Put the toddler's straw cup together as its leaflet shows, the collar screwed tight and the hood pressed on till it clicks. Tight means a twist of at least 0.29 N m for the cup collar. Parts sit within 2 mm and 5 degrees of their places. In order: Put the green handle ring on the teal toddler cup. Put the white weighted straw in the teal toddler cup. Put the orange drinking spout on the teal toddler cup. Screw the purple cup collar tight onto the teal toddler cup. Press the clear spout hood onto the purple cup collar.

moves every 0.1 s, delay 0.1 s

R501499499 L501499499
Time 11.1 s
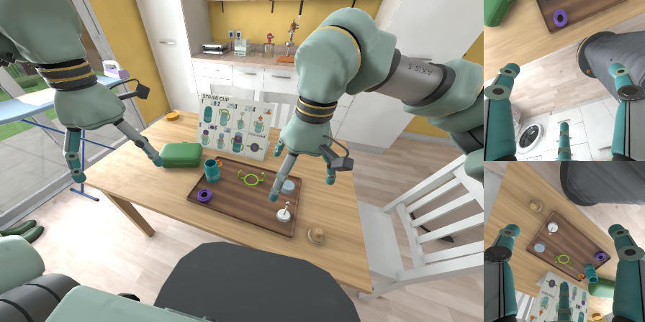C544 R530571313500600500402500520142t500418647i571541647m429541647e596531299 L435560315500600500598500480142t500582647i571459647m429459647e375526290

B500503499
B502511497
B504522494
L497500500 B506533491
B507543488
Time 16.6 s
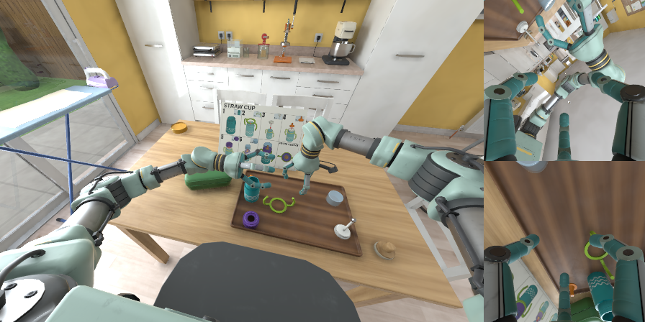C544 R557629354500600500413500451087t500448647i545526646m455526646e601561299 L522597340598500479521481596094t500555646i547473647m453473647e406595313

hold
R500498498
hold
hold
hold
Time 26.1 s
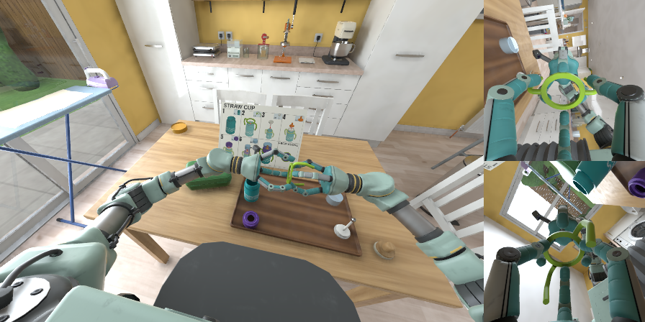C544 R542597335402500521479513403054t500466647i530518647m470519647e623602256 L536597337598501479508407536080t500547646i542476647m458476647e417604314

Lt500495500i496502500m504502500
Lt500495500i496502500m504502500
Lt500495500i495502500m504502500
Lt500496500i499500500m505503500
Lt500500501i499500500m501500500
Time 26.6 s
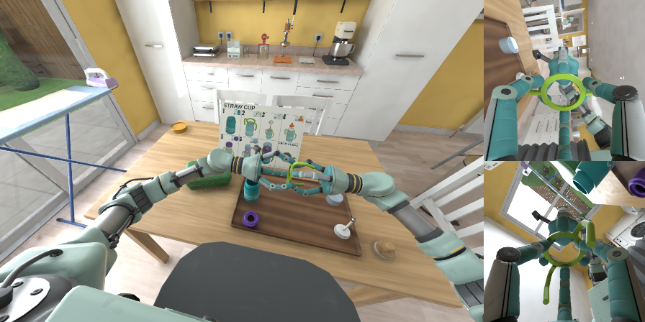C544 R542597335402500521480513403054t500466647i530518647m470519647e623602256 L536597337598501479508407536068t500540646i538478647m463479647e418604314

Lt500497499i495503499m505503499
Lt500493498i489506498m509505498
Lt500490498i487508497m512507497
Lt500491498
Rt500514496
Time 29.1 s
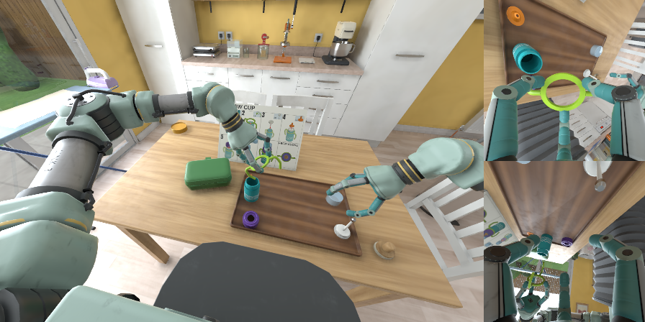C544 R578607320446584511458485410086t500449646i544526647m456526647e639567250 L513595349548587489576465555066t500539646i537479647m464480646e417545329

R533523478485518456500 L494531506506485542500
R530525480488517459500 L497540503506488535500
R521524485493512470500 L499547500505492524500e551501505
R511519491496507482500 L499549499
R504512496 L498541498
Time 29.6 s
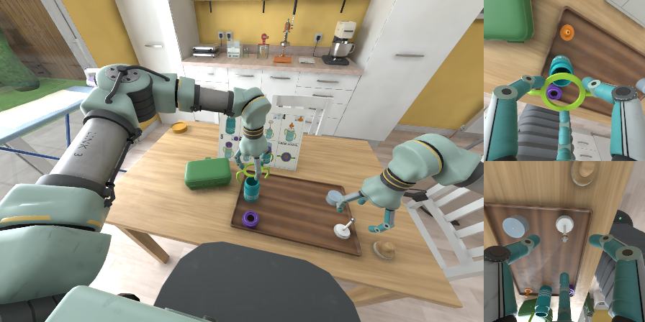C544 R591617313496600501435498424086t500449646i544526647m456526647e637559257 L510609351503600499574498567066t500539646i537479647m464480646e441532331

L498529499
L499516499
hold
hold
hold
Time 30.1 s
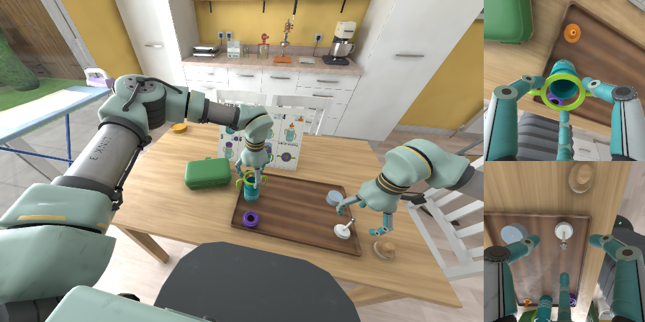C544 R592619312500600500434500425086t500449646i544526647m456526647e637559258 L510619351500600500574500567066t500539646i537479647m464480646e445537333

hold
hold
hold
L499499499
hold
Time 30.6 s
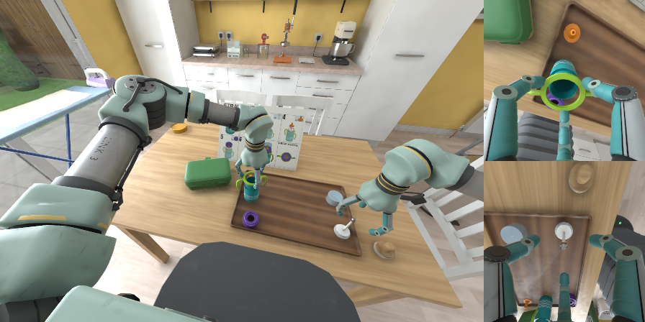C544 R592619312500600500434500425086t500449646i544526647m456526647e637559258 L510619351500600500574500567066t500539646i537479647m464480646e445538333

hold
L499500498
L499501498
L499502498
L499502498
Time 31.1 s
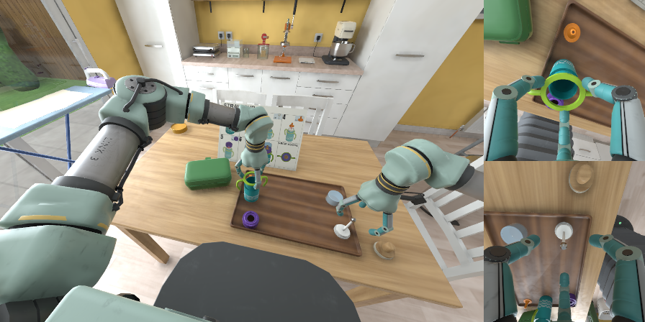C544 R591619312500600500434500425086t500449646i544526647m456526647e637559258 L510620351500600500574500567066t500539646i537479647m464480646e445538333

L499503498
L499504498
L499506499
L499506499
L499507499
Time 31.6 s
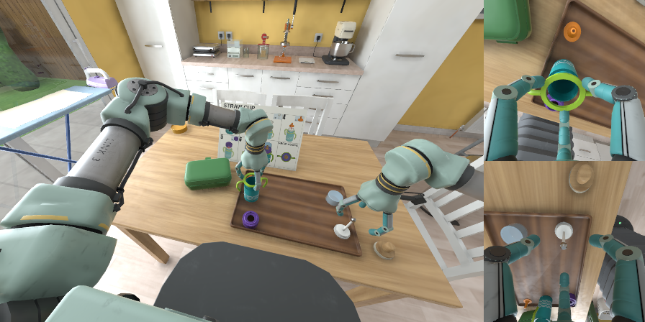C544 R591619312500600500434500425086t500449646i544526647m456526647e637559258 L510621351500600500574500567066t500539646i537479647m464480646e445539333

L499507499i488506498m512505498
L498507499
L498507499
L499506499
L499506499
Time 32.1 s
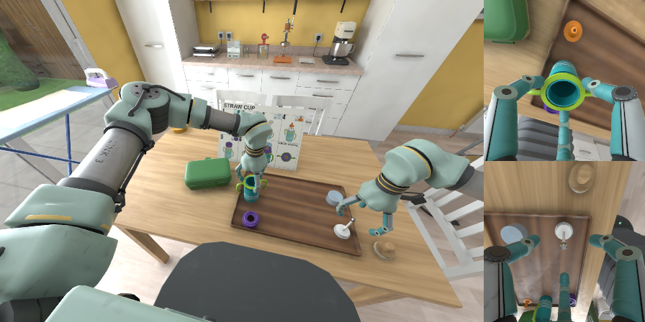C544 R591619312500600500434500425086t500449646i544526647m456526647e637559258 L510625351500600500574500567066t500539646i537479647m465479647e445541333

L499506499
L499507499
L499506499
hold
hold
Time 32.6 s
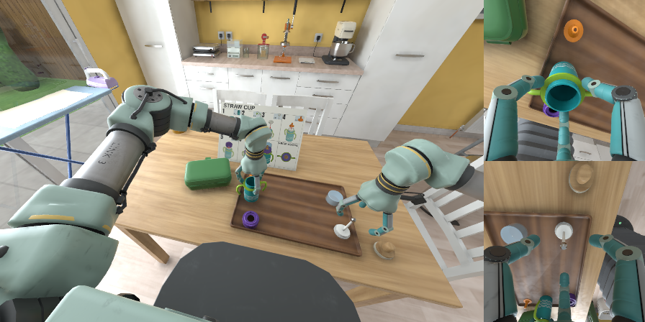C544 R591619312500600500434500425086t500449646i544526647m456526647e637559258 L510627351500600500574500567066t500539646i537479647m465479647e446543334

hold
hold
R498508500t500504500i497498500m503498500 L499500499t500494499i490505498m508505498
R497520501t500505500i496497500m504497500 Lt500498500i497502500m503502500
R497540501t500505500 L499501499t500501500i501500500m499500500
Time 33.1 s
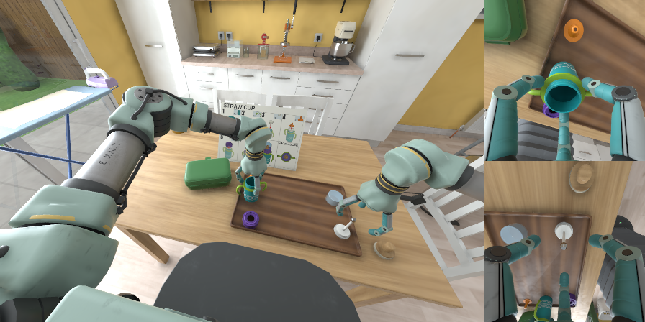C544 R591620312500600500434500425083t500451646i543525647m457525647e637560258 L510628351500600500574500567066t500539646i537479647m464479647e446543334

R497556500t500505500i496497500m504497500 Lt500502500i502499500m498499500
R498563499t500505500i496498500m504498500 Lt500503500i503498500m497498500
R498560499t500505500i495498500m505498500 L499498499t500504500i504498500m497498500
R499546499t500505500i495498500m505498500 L499493499t500509500i506496500m494496500
R499531499t500505500i495497500m505497500 L499485499t500508500i504497500
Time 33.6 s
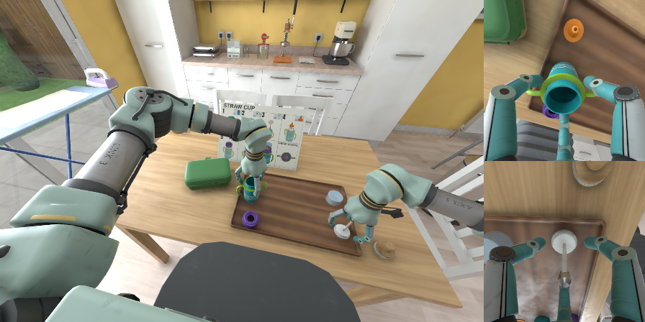C544 R591641313500600500434500425069t500459647i537522647m463522647e635569259 L510628351500600500574500567075t500544647i541477647m461477647e446544334

R499517499t500505500i495497500m504497500 L498474499499499497500t500506500m496498500
Rt500505500i495497500m504497500 L498465498498499492500
Rt500505500i495497500m505497500 L498463497496499481500
Rt500505500i495497500m505497500 L499465496493499470500
Rt500505500i495497500m505497500 L500470495491498462500
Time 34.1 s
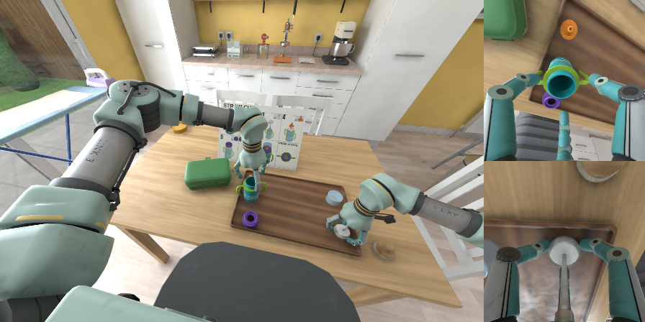C544 R591647313500600500434500425053t500466647i530518647m469517647e634574259 L510618350510599498573494568086t500551647i544474647m456475647e441540333

Rt500505500i495497500m505497500 L501473494490498457500
Rt500499500i500499500m505497500 L502475493490497456500
Rm502499500 L504477492489497455500
Rt500506498i492495497m506497498 L505479490489497455500
Rt500508498i490495497m507496497 L506482489488498455500
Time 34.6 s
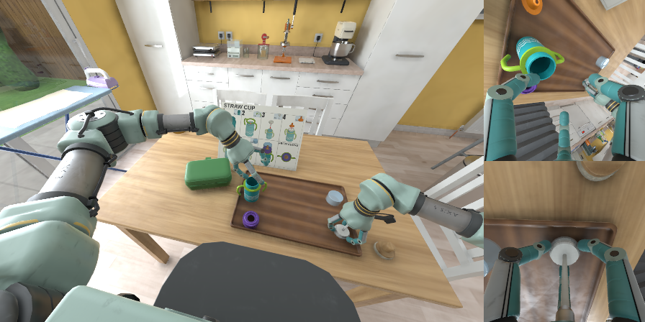C544 R591647313500600500434500425047t500468647i529516647m474515647e635574259 L514608347560579487560466572086t500551647i544474647m456475647e415554328

L507483488488498455500
L509485488488498455500
Rt500506498i492495497m508496497 L511485487488498455500
Rt500507498i490495497m509495497 L512485486489498457500
Rt500508497i489494496 L510487488491498464500
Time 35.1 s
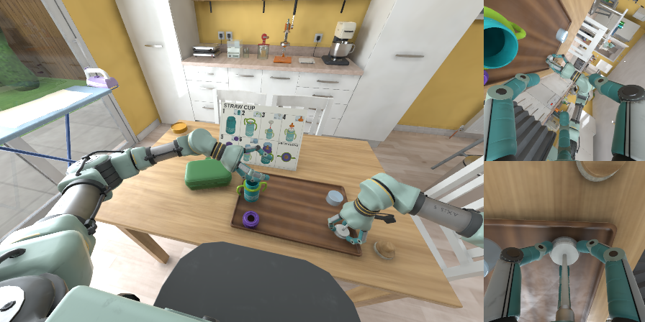C544 R591647313500600500434500425042t500471646i526515646m476514646e635574259 L518601343593531479534450580086t500551647i544474647m456475647e403580319

Rt500509497i488494496m510494496 L508490491493499473500
Rt500510497i489494496m511493496 L505493494495499483500
Rt500511497i488493495m512493495 L503496496
Rt500512496i486492495m513493495
Ri485491494m514492494 L500499498500500498500
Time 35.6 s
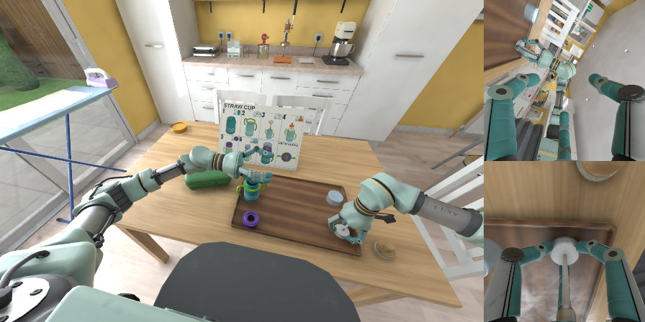C544 R591647313500600500434500425040t500472646i525514646m477513646e634574259 L521597340598501480518449584086t500551647i544474647m456475647e406599311

hold
L500499499
hold
R499499499t500513495 Lt500496500i497502500m503502500
R499493499 L501498499t500495500i496503500m504502500
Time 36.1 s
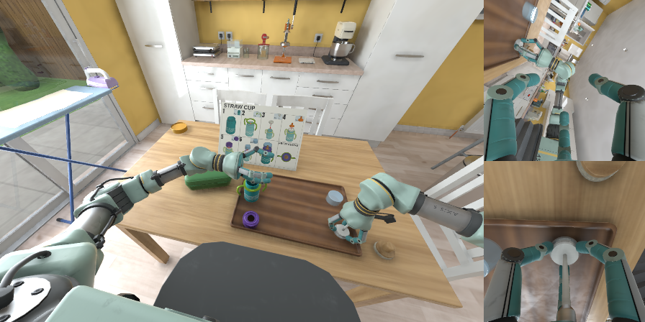C544 R591647313500600500434500425040t500472646i525514646m477513646e634574259 L521597340598500480517449584086t500551647i544474647m456475647e406600311

R499484499500500501500 L502498498
R496467501502500507500 Lt500496499i495503499m505503499
R491452504503500514500 Lt500499500i499500500m501501500
R480444509506500525500 L500499498
R469443514508500535500
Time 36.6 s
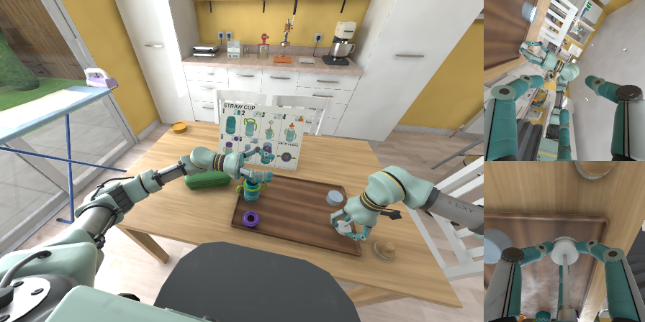C544 R589638313492600502434496425040t500472646i525515646m476513646e636571257 L521597340598500480517449584074t500545646i539477647m461477646e406600311

R460449518509500542500
R455455521510500545500
R454460523510500547500
R453463523510500547500
R452465524510501548500
